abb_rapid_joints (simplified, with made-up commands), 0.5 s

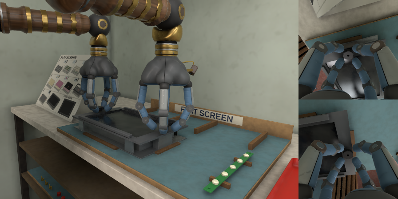R joints -8 2 -7 90 0 -92 153, 540 -123 859, 0 0 -100, -75 -66 0, 37, tips 0 -28 179, 28 0 179, 0 28 178, -29 0 179. L joints -12 -2 4 95 0 -92 -137, 514 179 857, -1 0 -100, 82 57 -1, 38, tips 0 29 179, 28 0 179, 0 -29 179, -29 0 179. Torso joints 638. Camera 145 -500 1026, 66 73 -18, 75 -67 2
T_ROB_R: MoveAbsJ [-7.8,2.2,-7.0,89.7,0.0,-91.7,153.4], v10, fine, tool0;
T_ROB_R: g_MoveTo 37.2;
T_ROB_R: Set_thumb [0.0,-28.5,178.7];
T_ROB_R: Set_index [28.5,0.4,179.1];
T_ROB_R: Set_middle [0.2,28.3,178.5];
T_ROB_R: Set_ring [-28.6,0.3,178.7];
T_ROB_L: MoveAbsJ [-12.0,-2.4,3.8,94.5,0.4,-92.3,-137.3], v10, fine, tool0;
T_ROB_L: g_MoveTo 38.2;
T_ROB_L: Set_thumb [0.0,28.8,178.9];
T_ROB_L: Set_index [28.3,0.1,178.7];
T_ROB_L: Set_middle [-0.3,-29.0,179.0];
T_ROB_L: Set_ring [-28.5,0.0,178.6];
Set_torso [638.3];

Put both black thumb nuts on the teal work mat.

T_ROB_R: MoveAbsJ [-7.7,1.9,-6.9,89.9,0.2,-91.2,152.7], v10, fine, tool0;
T_ROB_R: g_MoveTo 15.9;
T_ROB_R: Set_thumb [0.0,-20.4,178.8];
T_ROB_R: Set_index [19.6,0.4,178.4];
T_ROB_R: Set_middle [0.2,17.1,178.5];
T_ROB_R: Set_ring [-19.2,0.3,179.0];
T_ROB_L: MoveAbsJ [-12.0,-2.4,3.8,94.5,0.4,-92.2,-137.2], v10, fine, tool0;
T_ROB_L: g_MoveTo 20.6;
T_ROB_L: Set_thumb [0.0,23.7,178.0];
T_ROB_L: Set_index [22.0,0.1,178.0];
T_ROB_L: Set_middle [-0.3,-22.1,177.3];
T_ROB_L: Set_ring [-23.3,0.0,177.9];
